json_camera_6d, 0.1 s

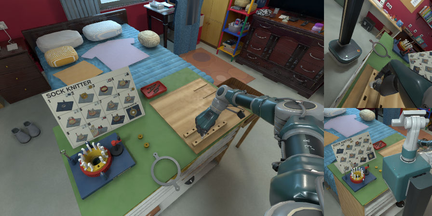R 208 127 801, 0 67 74, -82 43 -39, 0, tips 15 36 124, 16 56 126, 6 43 68, -10 40 61, -21 40 55. Base. Head -20 47. Camera 746, 0 -68 -73
{"arm": {"position": [0.208, 0.127, 0.801], "rotation": [0.579, 0.603, -0.548, -0.815, 0.426, -0.392], "gripper": 0.000, "thumb": [0.015, 0.036, 0.124], "index": [0.016, 0.056, 0.126], "middle": [0.006, 0.043, 0.068], "ring": [-0.010, 0.040, 0.061], "little": [-0.021, 0.040, 0.055]}, "base": [0.000, 0.000, 0.000], "head": [-0.349, 0.821]}

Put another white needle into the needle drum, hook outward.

{"arm": {"position": [0.209, 0.122, 0.796], "rotation": [0.579, 0.603, -0.549, -0.815, 0.426, -0.392], "gripper": 0.000, "thumb": [0.016, 0.043, 0.123], "index": [0.017, 0.050, 0.124], "middle": [0.006, 0.043, 0.066], "ring": [-0.010, 0.041, 0.059], "little": [-0.021, 0.040, 0.054]}, "base": [0.000, 0.000, 0.000], "head": [-0.349, 0.821]}
